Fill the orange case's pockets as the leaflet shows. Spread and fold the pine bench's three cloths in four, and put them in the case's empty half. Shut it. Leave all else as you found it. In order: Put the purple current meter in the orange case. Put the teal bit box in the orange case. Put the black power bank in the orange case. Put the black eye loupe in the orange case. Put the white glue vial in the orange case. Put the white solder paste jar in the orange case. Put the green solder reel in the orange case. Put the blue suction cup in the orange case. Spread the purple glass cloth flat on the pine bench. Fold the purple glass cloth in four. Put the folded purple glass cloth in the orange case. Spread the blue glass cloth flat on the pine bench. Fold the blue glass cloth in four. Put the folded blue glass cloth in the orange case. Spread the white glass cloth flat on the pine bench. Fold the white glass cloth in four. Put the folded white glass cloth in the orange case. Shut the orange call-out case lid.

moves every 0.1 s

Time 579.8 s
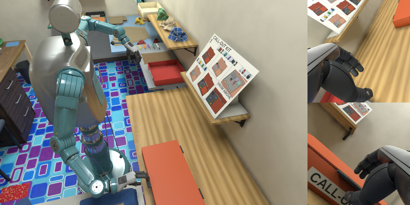C542 R484730367568571518568429518043t515518624i521576625m504576625e387689395 L464672558506599488411511545039t515480624i521426625m504426626e376622607

R488479499499500506500t500495500i500504500m500505500
R493476501498501508500i500504500
R497475501498501509500t500496500i500504500m500504500e476482482
R498474501498501509500t500496500i500504500m500504500e475476472
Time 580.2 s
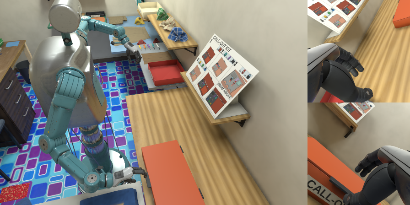C542 R481720367560578515576438519052t515513624i521581625m504581625e377684391 L464672558506599488411511545039t515480624i521426625m504426626e376622607

R498474502498501508500t500496500i500504500m500504500e477472468
R498474504498502508500t501495500i500505500m500505500
R499475505498502509500
R499475505498502509500t500495500i500505500m501505500
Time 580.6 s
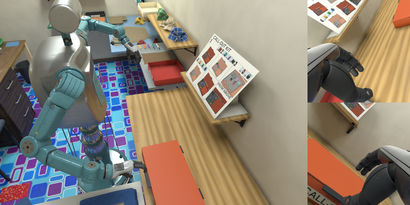C542 R479710368550586511584449519063t515508624i521586625m504586625e369672378 L464672558506599488411511545039t515480624i521426625m504426626e376622607

R500476505498502508500i500503500
R500478504499502507500t500495500i500504500m500504500
R500483503499502505500i500503500m500503500
R499489502500501504500t500497500i500503500m500503500
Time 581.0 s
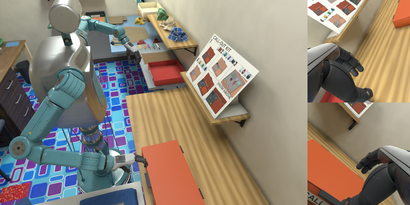C542 R479701369541591508589458518072t515503624i521591625m504591625e368664371 L464672558506599488411511545039t515480624i521426625m504426626e376622607

R500494502500501502500
R500497501
hold
hold
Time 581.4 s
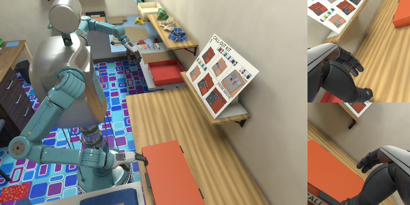C542 R479700370539592508590460517075t515502624i521592625m504592625e368664370 L464672558506599488411511545039t515480624i521426625m504426626e376622607

hold
hold
hold
hold
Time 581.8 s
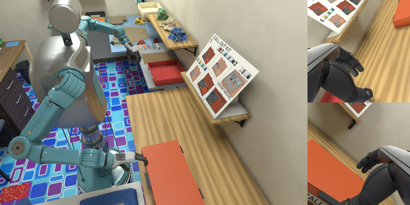C542 R479700370540592508590460517075t515502624i521592625m504592625e368664370 L464672558506599488411511545039t515480624i521426625m504426626e376622607

hold
hold
hold
hold
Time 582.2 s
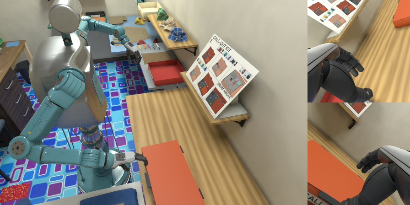C542 R479700370540592508590460517075t515502624i521592625m504592625e368664370 L464672558506599488411511545039t515480624i521426625m504426626e376622607

done
